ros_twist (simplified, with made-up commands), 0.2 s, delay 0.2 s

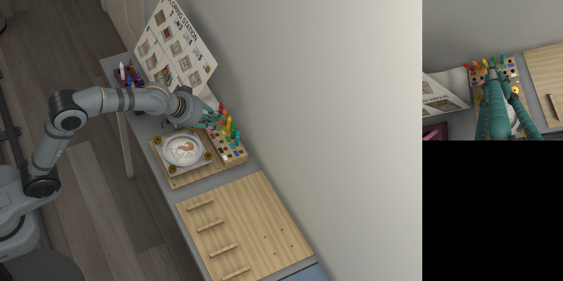R 782 10 999, 70 3 -72, 38 -86 34, 25. Base. Camera 299 -895 2295, 27 53 -81, 91 -41 4

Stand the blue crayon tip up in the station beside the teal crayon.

twist: {linear: {x: -0.136, y: 0.193, z: 0.008}, angular: {x: -0.02, y: -0.01, z: 0.03}}
gripper: {position: 0.025}
cmd_vel: {linear: {x: 0.000, y: 0.000}, angular: {z: 0.00}}
